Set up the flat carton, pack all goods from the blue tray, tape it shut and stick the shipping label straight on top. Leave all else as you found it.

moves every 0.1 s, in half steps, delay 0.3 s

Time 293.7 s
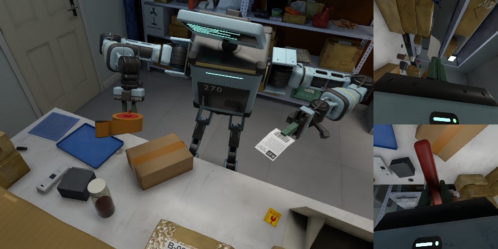C542 R450663433495589455600501491021e415623526 L590641396421500438500400500000e696642472

B500512506
B500509505
B500506503
hold
hold
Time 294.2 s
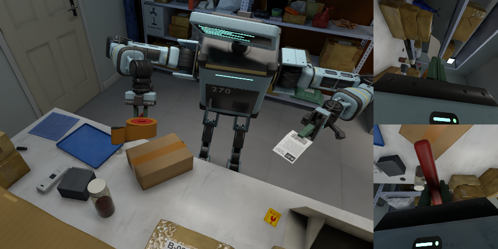C542 R462663426497589455600501494021e424623518 L603641394423500436500400500000e707642474

hold
hold
hold
hold
hold
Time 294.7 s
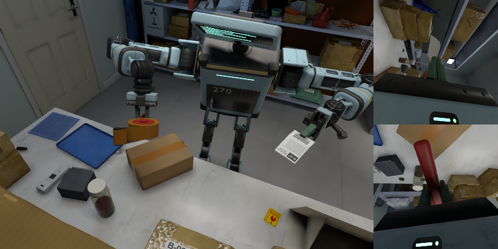C542 R463663426497589455600501494021e426623517 L604641394424500436500400500000e709642475

hold
R526512490502504499500
R554526475505508497500
R582540462509510496500
R597548453511512495500e546468390
R605554451513514494500e558470383
